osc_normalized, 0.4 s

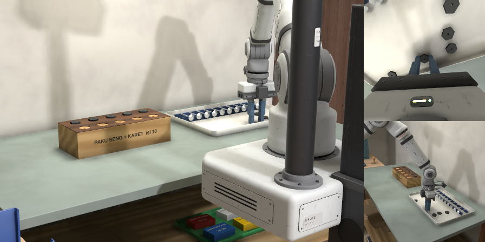R 535 -309 19, -1 0 -100, -29 -96 0, 22. Base. Camera -813 948 506, 78 -56 -26, -58 -81 0

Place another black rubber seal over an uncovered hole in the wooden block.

[-0.001, 0.021, 0.231, 0.000, 0.001, 0.014, 0.71, 0.000, 0.000, 0.000]
